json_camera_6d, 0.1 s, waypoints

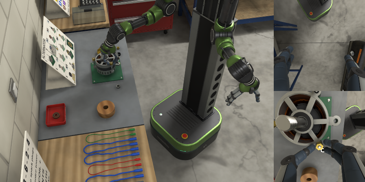R -160 -176 1874, 8 63 77, 97 -22 7, 20, tips 0 -19 145, 12 18 146, -12 18 146. L 525 48 1499, 3 65 76, 100 -6 2, 126, tips 0 75 145, 12 -74 147, -12 -74 147. Base. Camera 1439, -3 -65 -76
{"right": {"position": [-0.160, -0.176, 1.874], "rotation": [-0.211, -0.743, 0.636, 0.974, -0.216, 0.070], "gripper": 0.020, "thumb": [0.000, -0.019, 0.145], "index": [0.012, 0.018, 0.146], "middle": [-0.012, 0.018, 0.146]}, "left": {"position": [0.525, 0.048, 1.499], "rotation": [-0.058, -0.758, 0.650, 0.998, -0.060, 0.019], "gripper": 0.126, "thumb": [0.000, 0.075, 0.145], "index": [0.012, -0.074, 0.147], "middle": [-0.012, -0.074, 0.147]}, "base": [0.000, 0.000, 0.000]}

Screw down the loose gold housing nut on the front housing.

{"right": {"position": [-0.162, -0.176, 1.873], "rotation": [-0.408, -0.688, 0.600, 0.910, -0.354, 0.213], "gripper": 0.011, "thumb": [0.000, -0.014, 0.145], "index": [0.012, 0.012, 0.147], "middle": [-0.012, 0.013, 0.146]}, "left": {"position": [0.525, 0.047, 1.499], "rotation": [-0.060, -0.760, 0.647, 0.998, -0.060, 0.022], "gripper": 0.126, "thumb": [0.000, 0.075, 0.145], "index": [0.012, -0.074, 0.147], "middle": [-0.012, -0.074, 0.147]}, "base": [0.000, 0.000, 0.000]}
